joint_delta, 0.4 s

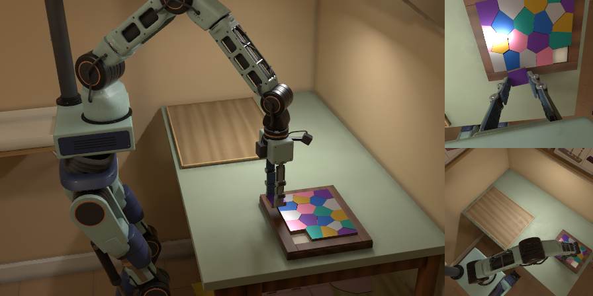R joints 36 46 -1 94 3 41 -45, 458 -315 91, 0 2 -100, 11 -99 -2, 45. Torso joints 414. Base. Camera 89 -1541 907, 16 87 -47, 98 -20 -3

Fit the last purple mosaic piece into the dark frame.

R562618493272506605475495 B500500500
